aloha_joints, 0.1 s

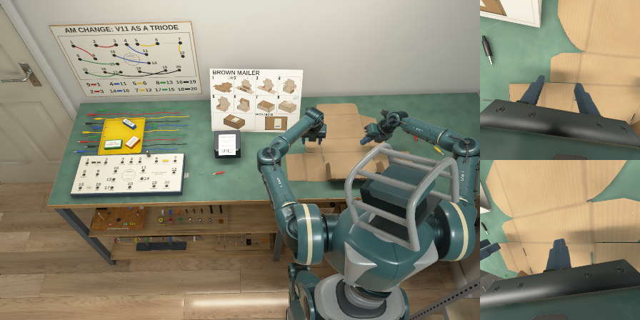R joints 94 31 -117 67 -55 50 20, 602 -155 56, 14 41 -90, 5 -91 -41, 0. L joints 82 17 -88 62 -98 76 37, 605 81 67, 14 -11 -98, -15 -99 9, 59. Torso joints 383. Base. Camera -374 396 1360, 57 1 -82, -2 -100 -2
[1.429, 0.298, -1.540, 1.080, -1.712, 1.318, 0.649, 0.54, 1.642, 0.543, -2.046, 1.166, -0.962, 0.872, 0.353, 0.00, 0.383, 0.000, 0.000, 0.000]

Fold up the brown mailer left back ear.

[1.419, 0.252, -1.545, 0.990, -1.721, 1.314, 0.713, 0.54, 1.580, 0.498, -2.045, 1.088, -0.950, 0.836, 0.394, 0.00, 0.383, 0.000, 0.000, 0.000]
